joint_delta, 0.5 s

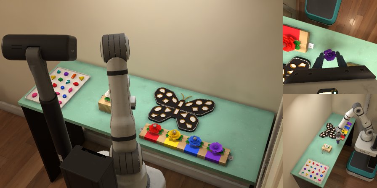R joints -31 24 129 0 26 10, 405 203 64, 1 0 -100, -36 93 0, 41. Torso joints 462. Base. Camera -612 -449 1267, 66 36 -66, 44 -90 -5

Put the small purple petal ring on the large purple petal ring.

R659418564500520342489 B500500500
